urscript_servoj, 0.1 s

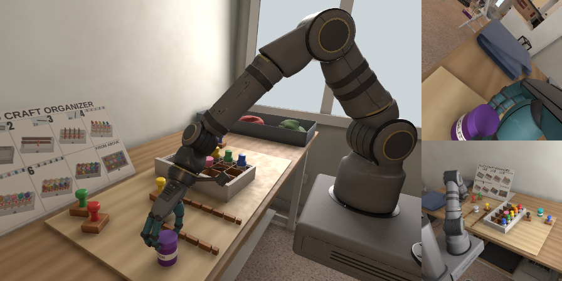R joints -36 33 -3 106 67 30 -103, 400 327 66, 0 0 -100, 18 98 0, 39, tips 13 14 105, 18 66 106, 3 65 105. Torso joints 507. Base. Camera 121 638 421, 48 -82 -32, -86 -52 4
servoj([-0.6238, 0.5787, -0.0479, 1.8559, 1.1664, 0.5154, -1.7908])
rq_move(133)
set_thumb([0.013, 0.014, 0.105])
set_index([0.018, 0.066, 0.106])
set_middle([0.003, 0.065, 0.105])
set_torso([0.507])
set_base([0.000, 0.000, 0.0000])

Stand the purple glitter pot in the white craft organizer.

servoj([-0.6271, 0.5551, -0.0585, 1.8651, 1.1475, 0.5282, -1.7708])
rq_move(185)
set_thumb([0.014, 0.032, 0.101])
set_index([0.018, 0.056, 0.104])
set_middle([0.003, 0.061, 0.104])
